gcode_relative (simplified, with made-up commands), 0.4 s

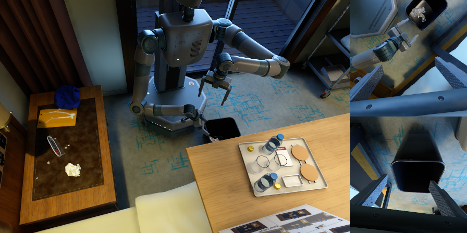R 435 81 386, 18 57 -80, -95 31 1, 103. L 458 12 776, 6 -6 -100, 69 72 0, 128. Base. Camera 1103 -545 1769, -49 26 -83, 35 93 9

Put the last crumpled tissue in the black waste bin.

T1 G91 G1 X12.4 Y-109.0 Z27.4 A-2.5 B1.0 C-14.8 S106.3
